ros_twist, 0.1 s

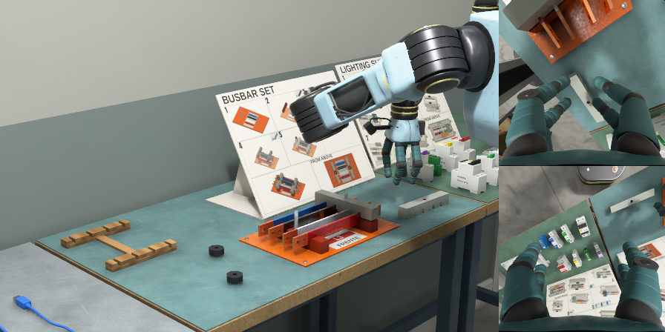R 519 -179 1139, 0 0 -100, 0 100 0, 112, tips 19 -66 131, 19 66 131, -19 66 131, -19 -66 131. L 422 81 946, 0 1 -100, 99 -14 -1, 32, tips 19 24 131, 19 -24 131, -19 -24 131, -19 24 131. Base. Camera -1103 994 1511, 90 -32 -30, -34 -94 0

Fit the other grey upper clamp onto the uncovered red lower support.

right_twist: {linear: {x: 0.000, y: 0.000, z: 0.000}, angular: {x: 0.00, y: 0.00, z: 0.00}}
right_gripper: {position: 0.112}
right_thumb: {thumb_x: 0.000, thumb_y: 0.000, thumb_z: 0.000}
right_index: {index_x: 0.000, index_y: 0.000, index_z: 0.000}
right_middle: {middle_x: 0.000, middle_y: 0.000, middle_z: 0.000}
right_ring: {ring_x: 0.000, ring_y: 0.000, ring_z: 0.000}
left_twist: {linear: {x: 0.011, y: -0.147, z: -0.034}, angular: {x: 0.00, y: -0.01, z: 1.07}}
left_gripper: {position: 0.032}
left_thumb: {thumb_x: 0.000, thumb_y: 0.000, thumb_z: 0.000}
left_index: {index_x: 0.000, index_y: 0.000, index_z: 0.000}
left_middle: {middle_x: 0.000, middle_y: 0.000, middle_z: 0.000}
left_ring: {ring_x: 0.000, ring_y: 0.000, ring_z: 0.000}
cmd_vel: {linear: {x: 0.000, y: 0.000}, angular: {z: 0.00}}
